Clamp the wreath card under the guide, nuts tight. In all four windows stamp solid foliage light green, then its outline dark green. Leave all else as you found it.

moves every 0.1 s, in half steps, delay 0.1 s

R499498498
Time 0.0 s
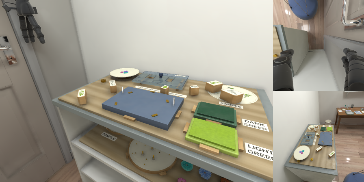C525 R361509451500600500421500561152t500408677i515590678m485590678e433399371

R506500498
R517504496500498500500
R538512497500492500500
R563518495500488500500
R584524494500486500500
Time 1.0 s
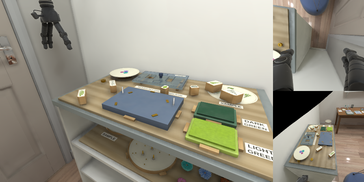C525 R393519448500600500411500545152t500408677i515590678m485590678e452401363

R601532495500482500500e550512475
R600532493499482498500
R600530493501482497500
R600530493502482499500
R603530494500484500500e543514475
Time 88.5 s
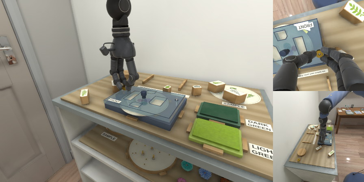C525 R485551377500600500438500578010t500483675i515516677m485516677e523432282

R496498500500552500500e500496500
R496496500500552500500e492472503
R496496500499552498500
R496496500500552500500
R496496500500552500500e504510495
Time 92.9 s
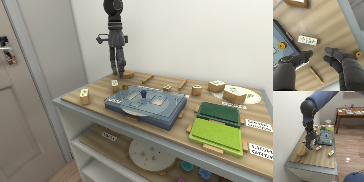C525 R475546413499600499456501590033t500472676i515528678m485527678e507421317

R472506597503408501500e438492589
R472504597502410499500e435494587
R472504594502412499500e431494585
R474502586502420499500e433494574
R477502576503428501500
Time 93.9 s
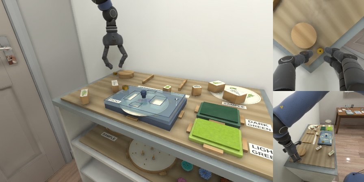C525 R464550454500600499402500481033t500472676i515528678m485527678e479419354

hold
hold
hold
R497498499
hold
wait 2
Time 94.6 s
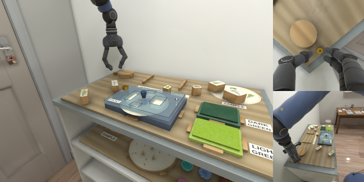C525 R464552454500600499402500479033t500472676i515528678m485527678e479420354

R494506499
R491516501
R491528501e511542510
R496534500e520554506
R499532498e518546503
R499518498
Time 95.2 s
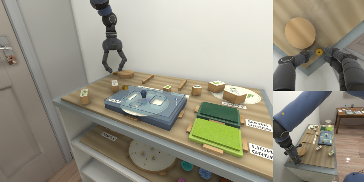C525 R463557455500600499402500479033t500472676i515528678m485527678e481426355

R496506500
hold
hold
hold
R497496499
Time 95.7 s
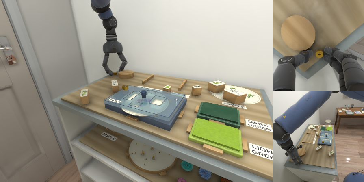C525 R463560455500600499402500479034t500471676i515528678m485527678e481428356

hold
hold
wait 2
R497494499
hold
hold
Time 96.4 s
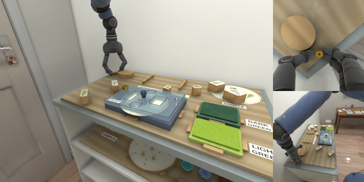C525 R463560455500600499402500479034t500471676i515528678m485527678e482428356

hold
Rt500504500i500496500m500497500
Rt500511500i500489500m500489500
Rt500505499i500496499m500497500
Rt500502500i500498500m500499500
Rt500504500i500495500m500496500
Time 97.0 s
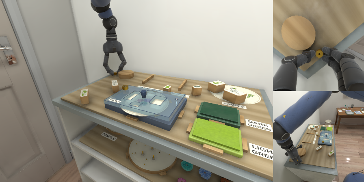C525 R463559455500600499402500479021t500478676i515522678m485522678e482428356

Rt500503501i500496501m500496501
Rt500504500i500495500m500496500
Rt500504498i500497498
Rt500512494i500491496m500491496
Rt500517493i500488495m500488495
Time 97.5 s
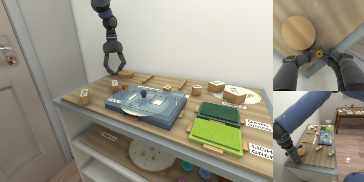C525 R463559455500600499402500479016t500481676i515518678m485519678e482428356

R497496499t500510496i500492497m500492497
R497484499t500510496i500491497
R498470497500498500500
R506452487500490500500
R515442471500478500500
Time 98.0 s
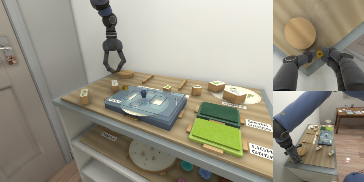C525 R464554454500600499403500476013t500483675i515518677m485518677e482425354

R530452447500458500500
R544474424500440500500m500492497e544468436
R554488411500430500500t500512495i500489496m500490496e559484425
R557490404500424500500t500514494i500487495m500489495e569502415
R557490404500422500500m500488495e564500414
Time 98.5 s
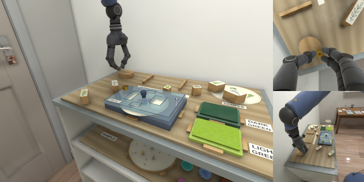C525 R474548437500600500423501436012t500483675i515518677m485518677e491417340

R556492405498422501500e563508412
R556490405497424499500t500515494i500487495e557506414
R556492402497422499500e558516408
R557490404500422500500e551510406
R557492404500422500500e552522403
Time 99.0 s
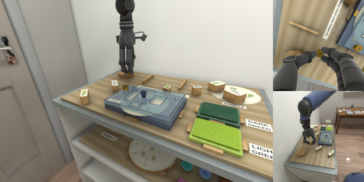C525 R489546412500600500484501401012t500483675i515518677m485518677e507417315

R557490404500422500500e545516403
R557492404497422499500e532502406
R556490405497422499500e521488411
R556490405499422498500e516484409
R557490404500422500500e513486409
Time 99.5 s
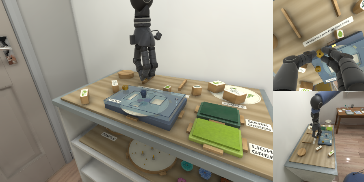C525 R504544386500600501552501414012t500483675i515518677m485518677e516418288

R557490404498424501500e515498405
R557490404498424501500e522524401
R556492405499424498500e521534399
R551492413499430498500e521546406
R544492424499438498500e513538420
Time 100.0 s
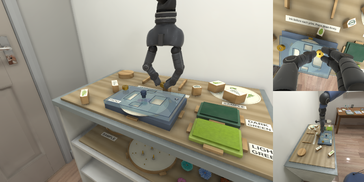C525 R521543359500600501596500472012t500483675i515518677m485518677e521421255

R533500441497450499500
R524508459497464499500
R510514479499480498500
R504518491
R498510497
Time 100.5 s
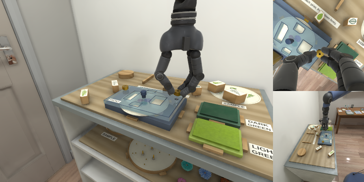C525 R527545349500600501600500500012t500483675i515518677m485518677e522425246

R497502499
hold
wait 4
R496494500
R495490503
R495488503
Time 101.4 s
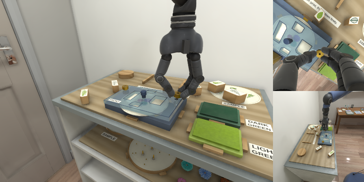C525 R527546349500600500600500500012t500483675i515518677m485518677e522426246

hold
R497498499
R497504499
R497508499
R497508499
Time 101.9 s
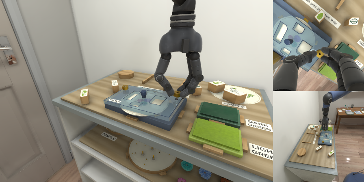C525 R526546350500600500600500500012t500483675i515518677m485518677e522425247

R497508499
R497508499
R497508499
hold
R497496499
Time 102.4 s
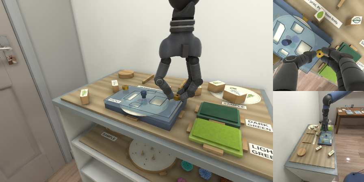C525 R527549350500600500600500500012t500483675i515517677m485518677e523427247

hold
hold
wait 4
R497500499
hold
R497502499
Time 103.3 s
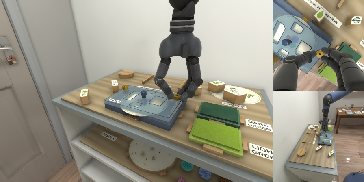C525 R527549350500600500600500500012t500483675i515517677m485518677e523427247

R497504499
R497504499
R497506499
hold
R497506499i500487495
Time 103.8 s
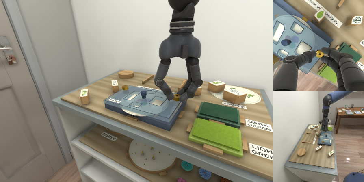C525 R527549350501600500600499500012t500483675i515517677m485517676e523427247

hold
R496506498t500516493
R497496499i500486495
hold
R497500499
hold
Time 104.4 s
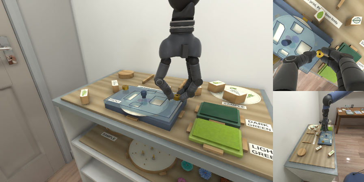C525 R527549350500600500600500500012t500483675i515517677m485517676e523427247

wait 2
R496502498
R496506498
R497508499
R497508499
hold
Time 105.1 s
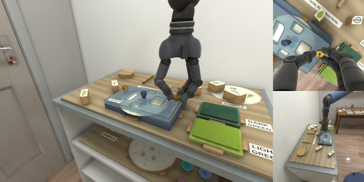C525 R527550350501600500600499500011t500483675i515517677m485517676e523427247

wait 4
R497508499498516501500
R497510499498538501500
R498510501498566501500
R498508501500588500500e506520498
R500508500500598500500t500517492e505518497
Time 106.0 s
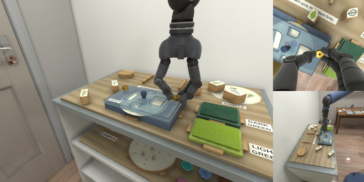C525 R527550350500600500597500474011t500483675i515516676m485517676e524429248

R499508498500600500500m500488496e505520497
R500508500500602500500e506524498
R500508500500602500500t500518492i500486495e507522496
R501508497500602500500e507522496
R501508497500602500500m500487496e506520494
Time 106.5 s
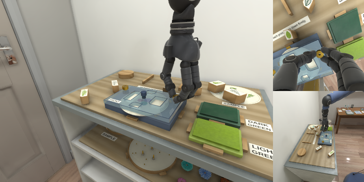C525 R527550351500600500541500409011t500483675i515516676m485517676e525432247

R501510497500602500500e505522497
R500510496498602501500e506526498
R501508494498602501500e506522494
R501510494500602500500e504520495
R498510494500602500500e504520495
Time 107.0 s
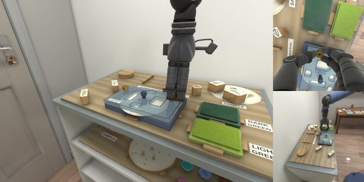C525 R528550351500600500454500411011t500483675i515516676m485517677e525436246

R498510494498602501500e505520497
R498510494498600501500e505520497
R497510492498602501500e504520495
R496510493498602501500e504520495
R496510493498602501500e504520495
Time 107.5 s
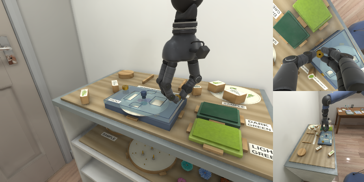C525 R529550350500600500402501481011t500483675i515516676m485517677e526439245

R496510493498602501500e504520495
R494510494500602500500e503516493
R494510494500602500500
R492510495498600501500
R492510495498600501500e503518505
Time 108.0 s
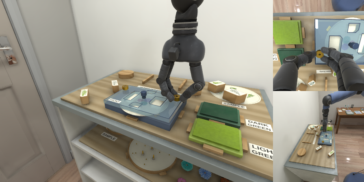C525 R528550349500600501425500566011t500483675i515516676m485517677e526442243

R493510497497602499500e503512501
R493510497497602499500e503514498
R489510498498602501500e504520502
R497496499500464500500e501502497
hold
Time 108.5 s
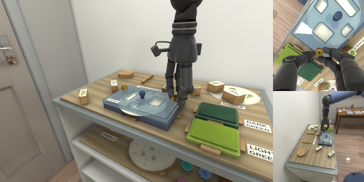C525 R528550349501600500503500600011t500480676i515521677m485507673e527444243

hold
hold
hold
R498500497t500509497i500482495m500504502e499496503
R498498497t500506497i500484495m500506502e498488504
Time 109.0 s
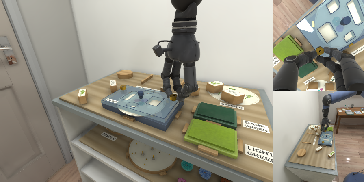C525 R528549349501600501470499595006t500486674i515523678m485504672e527443243

R498496497e497482502
R499494498t500507497e497482502
Rt500508497i500482494m500501500
Rt500511496i500480493m500498499
Ri500479493m500497499
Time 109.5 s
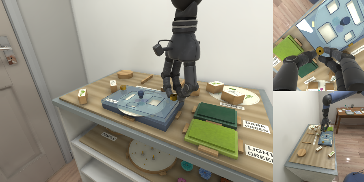C525 R528549349500600501470500595010t500484675i515523678m485510674e526439243

hold
Rt500508497i500484495
Rt500503499i500494499m500501500
Rt500499500i500501500m500503501
Rt500498500i500502500m500504501
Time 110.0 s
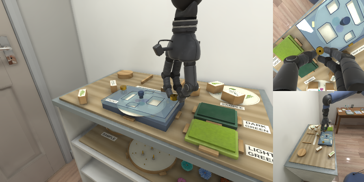C525 R528549349501600500470500595009t500484676i515524679m485508673e526439243

R497498499t500497500i500503500m500505501
Rt500496499i500504499m500505500
Rt500491500i500506499m500511502
Rt500492501i500506500m500512503
Rt500494501i500503500m500511503
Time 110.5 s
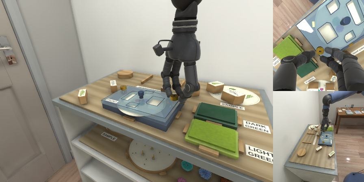C525 R528549349501600500470500595024t500477675i515529678m485517675e526439244

Rt500497501i500499500
Ri500496500m500504501
hold
Rt500499500
R492496498
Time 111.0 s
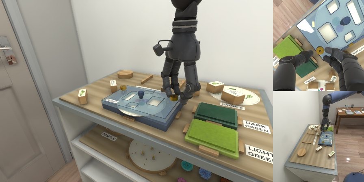C525 R528549349501600500470500595032t500472677i515528678m485526678e526439244

R486496497
R483496496498500501500
R483496496
hold
hold
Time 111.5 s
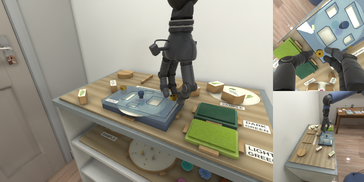C525 R525549348500600500470501595033t500472676i515527678m485527678e526439244

hold
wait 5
R497496499500498500500
R496496500500492500500
R497494502500482500500
R497494502500460500500
